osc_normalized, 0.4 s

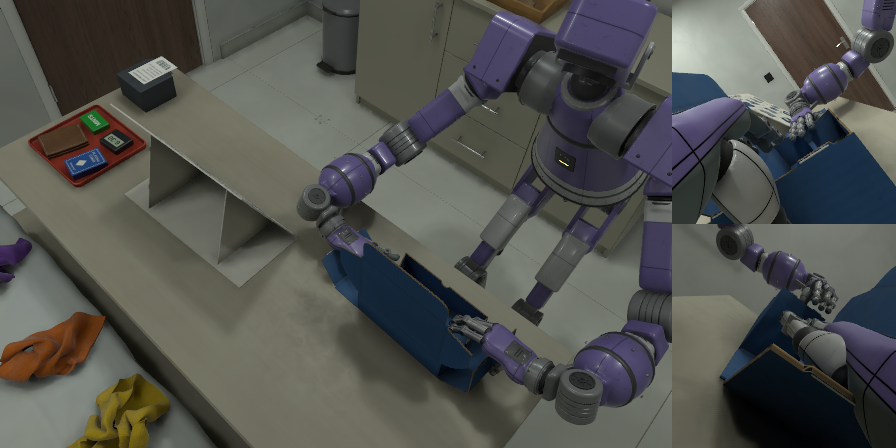R 508 -144 -10, 2 54 -84, 1 84 54, 31, tips 56 104 74, 27 145 95, 4 154 101, -18 146 96. L 521 140 83, 2 -57 -82, -3 82 -57, 96, tips 15 18 121, 21 -106 124, 4 -106 126, -13 -107 122. Base. Camera 1121 339 1121, -45 -45 -77, -73 69 3

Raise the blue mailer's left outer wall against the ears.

[0.000, 0.000, 0.000, 0.000, 0.000, 0.000, 0.68, 0.000, 0.000, 0.000, -0.001, -0.008, -0.001, 0.000, 0.000, 0.000, 0.001, -0.006, 0.004, 0.001, 0.066, -0.115, 0.044, 0.005, 0.001, -0.87, 0.004, -0.021, 0.003, 0.000, 0.000, 0.000, 0.000, 0.000, 0.000, 0.000, 0.000, 0.000, 0.000, 0.000, 0.000]
